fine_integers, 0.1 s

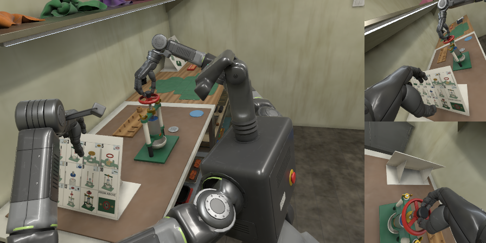R 595 -234 323, -1 -2 -100, 48 88 -2, 25, tips 16 26 124, 24 67 125, 6 66 125, -10 40 62, -21 40 56. L 440 236 384, 22 -20 -95, -71 64 -30, 66, tips 15 -6 124, 24 -87 125, 7 -88 125, -10 -41 66, -21 -39 60. Base. Camera -140 557 736, 51 -72 -48, -84 -53 -10
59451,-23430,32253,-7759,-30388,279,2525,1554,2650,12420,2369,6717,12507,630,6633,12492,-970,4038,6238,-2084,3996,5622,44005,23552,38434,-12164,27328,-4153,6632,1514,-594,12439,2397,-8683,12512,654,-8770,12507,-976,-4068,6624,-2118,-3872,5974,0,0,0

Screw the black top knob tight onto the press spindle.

59481,-23531,32258,-14891,-27627,175,1035,1654,4050,12120,2269,6117,12407,630,6033,12292,-970,4038,5938,-2084,3996,5422,43983,23511,38446,-12166,27334,-4151,6626,1475,-560,12441,2395,-8699,12512,655,-8753,12505,-979,-4073,6623,-2096,-3865,5977,1,1,-1
